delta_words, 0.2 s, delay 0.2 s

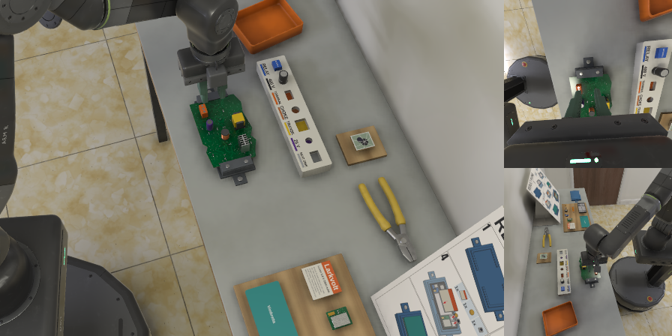R -46 1015 740, 0 100 1, 95 0 31, 23. Camera 1091, 2 87 50, 100 -3 0

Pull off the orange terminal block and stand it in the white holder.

R left 19 down 28 near 9 tipaway 0
